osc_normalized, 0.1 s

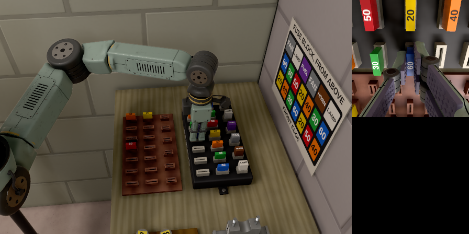R 713 210 70, 0 0 -100, 1 -100 0, 8. Base. Camera 587 -424 823, 7 68 -73, 100 -9 1

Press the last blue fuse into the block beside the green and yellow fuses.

[0.000, 0.000, 0.000, 0.000, 0.000, 0.000, 1.00, 0.000, 0.000, 0.000]
